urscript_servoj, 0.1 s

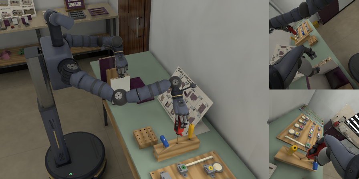R joints 72 50 -39 47 12 -99 74, 570 -684 1104, -1 -10 -100, -14 -99 10, 17, tips -3 31 121, 20 46 119, 7 81 128, -9 88 122, -30 75 110. L joints 76 2 -64 97 82 -81 -1, 392 -156 1127, -4 3 -100, 3 100 3, 36, tips 15 -21 124, 23 -72 125, 6 -72 125, -10 -40 66, -22 -39 60. Torso joints 758. Base. Camera -46 -1446 2086, 31 72 -63, 92 -39 1
servoj([1.2601, 0.8748, -0.6722, 0.8163, 0.2034, -1.7218, 1.2856]) # right
rq_move(209) # right
set_thumb([-0.003, 0.031, 0.121]) # right
set_index([0.020, 0.046, 0.119]) # right
set_middle([0.007, 0.081, 0.128]) # right
set_ring([-0.009, 0.088, 0.122]) # right
set_little([-0.030, 0.075, 0.110]) # right
servoj([1.3342, 0.0415, -1.1137, 1.7010, 1.4273, -1.4223, -0.0183]) # left
rq_move(160) # left
set_thumb([0.015, -0.021, 0.124]) # left
set_index([0.023, -0.072, 0.125]) # left
set_middle([0.006, -0.072, 0.125]) # left
set_ring([-0.010, -0.040, 0.066]) # left
set_little([-0.022, -0.039, 0.060]) # left
set_torso([0.758])
set_base([0.000, 0.000, 0.0000])

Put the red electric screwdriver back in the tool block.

servoj([1.2535, 0.8761, -0.6710, 0.8239, 0.2037, -1.7249, 1.2885]) # right
rq_move(249) # right
set_thumb([0.003, 0.057, 0.112]) # right
set_index([0.021, 0.047, 0.119]) # right
set_middle([0.005, 0.053, 0.119]) # right
set_ring([-0.009, 0.085, 0.122]) # right
set_little([-0.026, 0.075, 0.110]) # right
servoj([1.3340, 0.0428, -1.1133, 1.7039, 1.4270, -1.4224, -0.0170]) # left
set_index([0.023, -0.071, 0.125]) # left
set_ring([-0.010, -0.041, 0.065]) # left
set_little([-0.021, -0.039, 0.060]) # left
set_base([0.000, 0.000, 0.0003])
